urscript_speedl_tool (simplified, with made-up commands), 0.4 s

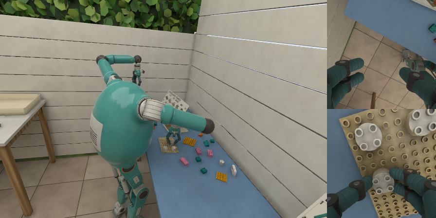R 147 797 1100, -2 100 3, -100 -3 6, 22, tips 0 -20 145, 12 19 146, -12 21 146. L -208 493 1541, 0 100 0, 63 0 -78, 50, tips 0 34 146, 12 -33 147, -12 -33 147. Base. Camera 827, 4 42 90, 100 -9 0

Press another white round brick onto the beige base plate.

right: speedl(in_tool([0.000, -0.001, 0.002, 0.00, 0.00, 0.00]), a=5)
right: rq_move(241)
right: set_thumb([0.000, 0.004, -0.003])
right: set_index([0.000, -0.004, -0.003])
right: set_middle([0.000, 0.005, 0.003])
left: speedl(in_tool([0.000, 0.000, 0.000, 0.00, 0.00, 0.00]), a=5)
left: rq_move(153)
left: set_thumb([0.000, 0.000, 0.000])
left: set_index([0.000, 0.000, 0.000])
left: set_middle([0.000, 0.000, 0.000])
set_base([0.000, 0.000, 0.000])
